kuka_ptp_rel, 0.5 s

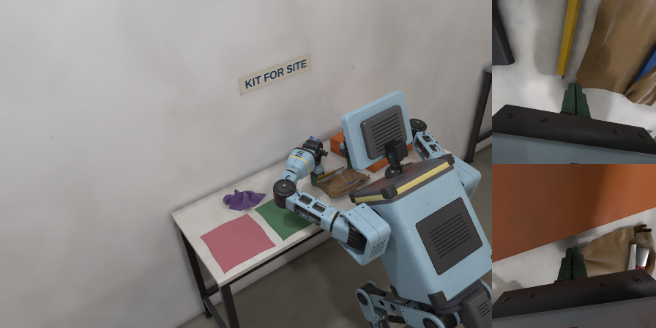R joints 138 29 -86 94 -81 98 -23, 547 -119 21, -1 -1 -100, -100 1 1, 2. L joints 137 26 -86 92 -82 98 -25, 556 107 17, 0 1 -100, -100 3 0, 1. Torso joints 217. Base. Camera -668 1016 1213, 75 -34 -56, -49 -86 -13

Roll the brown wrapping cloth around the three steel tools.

R: GRIP(16.6)
L: PTP_REL {A1 -0.01, A2 0.10, A3 0.00, A4 -0.01, A5 0.01, A6 0.04, A7 -0.12}
L: GRIP(15.9)
